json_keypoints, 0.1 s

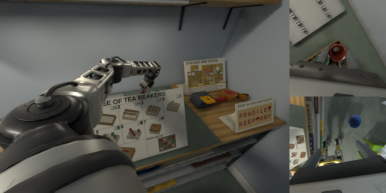R 358 -185 403, 0 0 -100, 0 -100 0, 110. L 475 586 105, -15 38 -91, 93 38 0, 51. Base. Head 52 36. Camera 94 69 527, 49 63 -59, 79 -61 0
{"right": {"points": [357.8, -185.3, 522.6, 357.8, -120.3, 402.6, 357.9, -250.3, 402.6]}, "left": {"points": [493.3, 540.6, 214.0, 507.6, 599.6, 104.6, 442.0, 572.7, 104.5]}, "base": [0.0, 0.0, 0.000], "head": [0.909, 0.636]}

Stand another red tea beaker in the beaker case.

{"right": {"points": [358.0, -185.5, 522.7, 358.0, -120.5, 402.7, 358.0, -250.5, 402.8]}, "left": {"points": [493.7, 540.0, 191.0, 506.1, 598.0, 81.6, 445.0, 573.1, 81.4]}, "base": [-0.1, 0.0, 0.000]}
